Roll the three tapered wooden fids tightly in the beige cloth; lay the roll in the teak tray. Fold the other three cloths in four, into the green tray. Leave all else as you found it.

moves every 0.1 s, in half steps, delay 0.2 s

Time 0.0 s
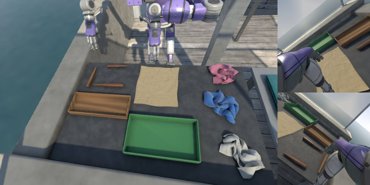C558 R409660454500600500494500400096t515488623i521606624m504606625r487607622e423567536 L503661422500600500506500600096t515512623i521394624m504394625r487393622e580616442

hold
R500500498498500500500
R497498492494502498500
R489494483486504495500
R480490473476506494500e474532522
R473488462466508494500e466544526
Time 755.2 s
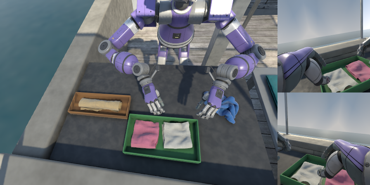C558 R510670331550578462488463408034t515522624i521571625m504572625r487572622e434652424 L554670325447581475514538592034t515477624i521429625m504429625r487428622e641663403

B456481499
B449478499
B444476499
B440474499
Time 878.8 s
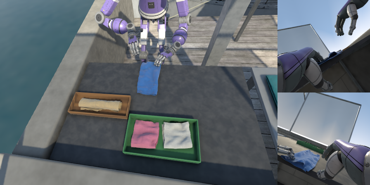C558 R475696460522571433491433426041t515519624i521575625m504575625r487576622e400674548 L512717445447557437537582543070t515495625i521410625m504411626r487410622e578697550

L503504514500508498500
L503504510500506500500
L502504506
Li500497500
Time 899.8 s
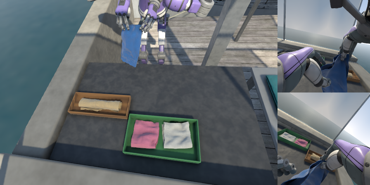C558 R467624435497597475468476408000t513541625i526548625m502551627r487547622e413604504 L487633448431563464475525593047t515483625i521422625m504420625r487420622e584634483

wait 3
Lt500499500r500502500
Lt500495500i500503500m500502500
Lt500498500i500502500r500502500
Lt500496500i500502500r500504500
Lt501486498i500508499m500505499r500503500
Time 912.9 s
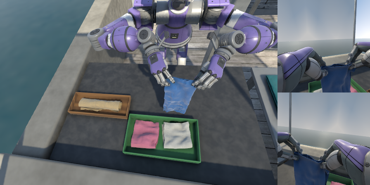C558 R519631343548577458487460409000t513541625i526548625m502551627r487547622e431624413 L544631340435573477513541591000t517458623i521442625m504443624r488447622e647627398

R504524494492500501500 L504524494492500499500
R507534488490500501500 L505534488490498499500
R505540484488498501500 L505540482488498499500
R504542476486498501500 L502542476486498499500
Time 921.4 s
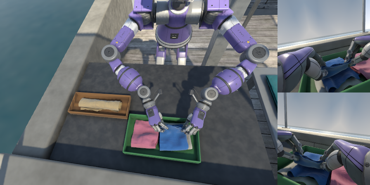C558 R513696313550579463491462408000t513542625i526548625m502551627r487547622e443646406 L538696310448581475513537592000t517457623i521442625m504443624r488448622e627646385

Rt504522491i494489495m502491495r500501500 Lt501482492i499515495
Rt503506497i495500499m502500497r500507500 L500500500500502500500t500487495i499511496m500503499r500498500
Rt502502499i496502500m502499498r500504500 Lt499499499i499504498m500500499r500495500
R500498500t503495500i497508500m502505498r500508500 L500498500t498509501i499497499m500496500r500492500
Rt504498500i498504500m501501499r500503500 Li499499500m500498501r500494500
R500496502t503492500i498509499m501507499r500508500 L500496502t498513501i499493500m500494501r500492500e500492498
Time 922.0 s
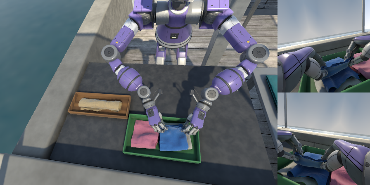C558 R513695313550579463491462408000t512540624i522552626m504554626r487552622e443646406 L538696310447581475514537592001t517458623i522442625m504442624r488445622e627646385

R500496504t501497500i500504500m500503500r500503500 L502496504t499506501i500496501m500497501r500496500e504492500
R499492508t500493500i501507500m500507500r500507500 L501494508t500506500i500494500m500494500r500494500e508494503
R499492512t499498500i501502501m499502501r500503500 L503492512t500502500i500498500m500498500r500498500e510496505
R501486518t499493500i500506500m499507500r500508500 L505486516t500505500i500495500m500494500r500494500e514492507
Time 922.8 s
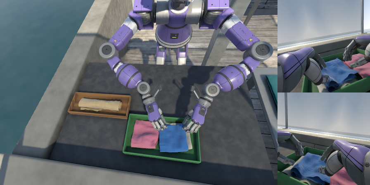C558 R513692316549579463491462408019t515530625i521564625m504564625r487565622e440644408 L539692314447581475513537592026t514474624i521433625m504433625r487432622e630644386

R496466522 L511466521m500498500r500498500e521478510
R493462520 L511462517t500502500e519476509
R493462520m500502500r500502500 L513464517e519474509
R491460517 L511460515
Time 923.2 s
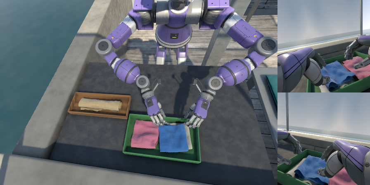C558 R512684322550579463491462408032t515523625i521570626m504570625r487571622e436640411 L542684320447581475513537592033t515477624i521429625m504429625r487428622e635639388

R493462516e485468509 L511462513
R491460513e485464509 L511460511
R491462511 L513460509
R489462511 L514460507
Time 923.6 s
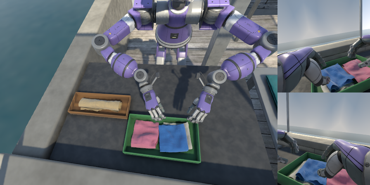C558 R510675326550578463491462408034t515523625i521571626m504571625r487572622e432634413 L544676323447581475513537592034t515478624i521429625m504429625r487428622e639634390

R489460509 L512462505
R491468507 L510470505
R494480504 L508480503
hold
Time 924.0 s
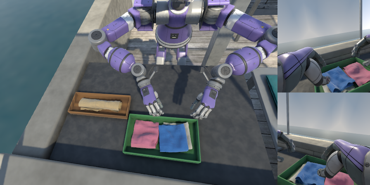C558 R508667328550579463491462408034t515523625i521571626m504571625r487572622e429628416 L547667324447581475514537592034t515478624i521429625m504429625r487428622e642629393

L500498500
hold
hold
R500494504t500498500i500502500m500502500r500502500 L504494504t500502500i500499500m500498500r500498500
R497488510 L506490506t500503500i500497500m500497500r500497500
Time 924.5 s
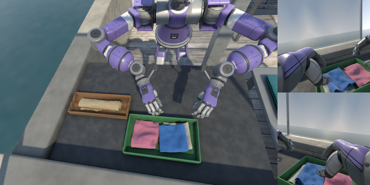C558 R507666328550579463491462408034t515523625i521571626m504571625r487572622e429626417 L548666324447581475514537592034t515478624i521429625m504429625r487428622e643628393

R493482514t500496500i500504500m500504500r500504500 L509484511t500504500i500496500m500496500r500496500
R491482515t500498500i500502500m500502500r500502500 L511482513t500502500m500498500r500498500
R491480515t500495500i500504500m500504500r500504500 L513478513t500504500i500496500m500496500r500496500e515482515
R493480516t500498500i500501500m500501500r500501500 L513478515i500498500m500498500r500498500e513484515
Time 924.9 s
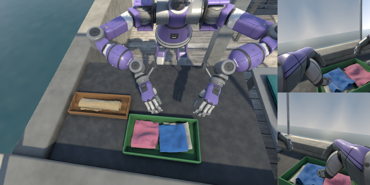C558 R507663331550579463491462408039t515520625i521574626m504574625r487575622e427625418 L549663326447581475513537592040t515481624i521426625m504425625r487425622e644627395

R493480518t500494500i500505500m500505500r500505500 L513480515t500506500i500495500m500495500r500495500e513486515
R491480517t500498500i500502500m500502500r500502500 L511480515t500502500i500498500m500498500r500498500
R491478517t500494500i500506500m500506500r500506500 L511480513t500505500i500495500m500494500r500494500
R491478517t500499500i500502500m500501500r500502500 L511478515t500502500i500498500m500498500r500498500
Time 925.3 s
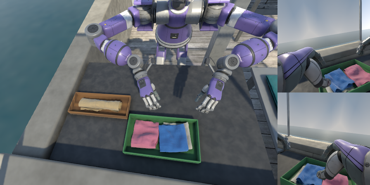C558 R505659334550579463491462408045t515517625i521577626m504577625r487577622e425622421 L551659329447581475514537592047t515484624i521422625m504422625r487422622e647624398

R493480516t500494500i500506500m500506500r500507500 L513478513t500506500i500494500m500494500r500494500
R493480516t500498500i500502500m500502500r500502500e493482516 L513478513t500502500i500498500m500499500r500499500
R493480518t500493500i500507500m500507500r500507500 L513480513t500506500i500494500m500494500r500494500
R491480517t500498500i500502500m500502500r500501500 L511480515t500502500i500498500m500498500r500498500
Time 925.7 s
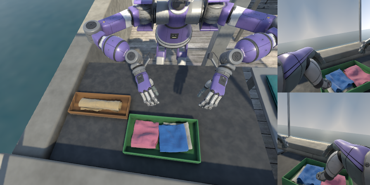C558 R503654338550579463491462408056t515511625i521583626m504583625r487584622e423620425 L554654332447581475514537592058t515489624i521417625m504417626r487416622e650622401

R491482517t500493500i500506500m500507500r500506500 L511482515t500507500i500494500m500493500r500493500
R493478516t501497500i500502500m500503500r500502500 L513480515t500502500i500499500m500498500r500498500
R493480516t501493500i500507500m500507500r500507500 L513480513t500507500i500494500m500494500r500493500
R493480516t500497500i500503500m500503500r500503500 L511480513t500502500i500498500m500498500r500498500
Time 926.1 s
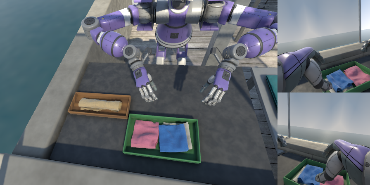C558 R501650341550579463491462408067t514506625i521588626m504588625r487588622e421617429 L557650335447581475514537592068t515494624i521412626m504412626r487411622e652620405

R493484514t500495500i500505500m500504500r500505500 L507484511t500505500i500495500m500495500r500495500
R495488508 L506490506i500497500
L504494502
hold
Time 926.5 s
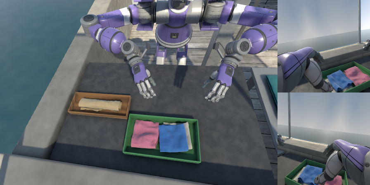C558 R500646345550579463491462408077t515501625i521593626m504593625r487594622e420616433 L559646338447581475514537592076t515499624i521408626m504407626r487407622e654618408

L500500500
hold
hold
hold
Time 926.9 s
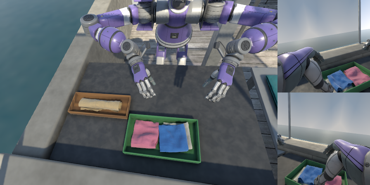C558 R500645345550579463491462408080t515499625i521594626m504594625r487595622e420615433 L560646338447581475514537592079t515500624i521406626m504406626r487405622e655618408

hold
hold
hold
hold
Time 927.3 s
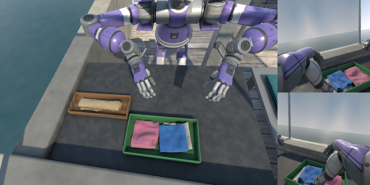C558 R500646345550579463491462408080t515499625i521594626m504594625r487595622e420615433 L560646338447581475514537592080t515500624i521406626m504406626r487405622e655618408

done
